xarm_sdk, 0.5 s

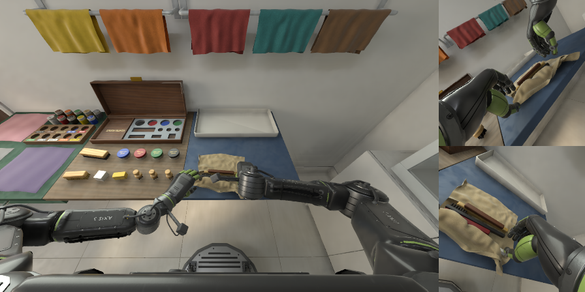R 399 -85 851, 6 0 -100, 99 -14 6, 23, tips 15 28 124, 21 66 125, 4 65 125, -13 66 122, -28 68 109. L 386 97 840, 51 -29 -81, -70 41 -59, 30, tips 15 -24 124, 21 -69 125, 4 -69 126, -13 -70 122, -28 -72 109. Base. Head 0 49. Camera 100 1 1405, 66 0 -75, 0 -100 0
right.set_servo_cartesian([399.1, -85.1, 850.6, 176.5, -0.3, 82.1])
right.set_gripper_position(203)
right.move_thumb(14.9, 27.6, 124.4)
right.move_index(20.7, 65.8, 125.3)
right.move_middle(3.7, 65.4, 124.9)
right.move_ring(-12.7, 65.8, 121.5)
right.move_little(-28.0, 68.3, 109.5)
left.set_servo_cartesian([385.6, 96.8, 840.2, -144.1, 0.3, -120.4])
left.set_gripper_position(263)
left.move_thumb(14.9, -24.4, 124.3)
left.move_index(21.1, -69.1, 125.1)
left.move_middle(4.0, -69.0, 125.5)
left.move_ring(-12.6, -69.5, 121.7)
left.move_little(-27.9, -71.6, 109.4)
base.move(0.0, 0.0, 0.0)
head.move(0.1, 48.7)

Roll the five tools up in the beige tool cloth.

right.set_servo_cartesian([387.5, -91.4, 837.9, 176.5, -0.2, 80.6])
right.set_gripper_position(204)
right.move_thumb(15.0, 27.9, 124.5)
right.move_index(20.7, 65.0, 125.3)
right.move_middle(3.7, 65.7, 124.8)
right.move_little(-27.9, 68.1, 109.5)
left.set_servo_cartesian([405.5, 89.4, 841.3, -144.1, 0.3, -120.4])
left.set_gripper_position(261)
left.move_thumb(14.3, -24.5, 124.4)
left.move_index(21.1, -69.0, 125.1)
left.move_little(-27.8, -71.8, 109.4)
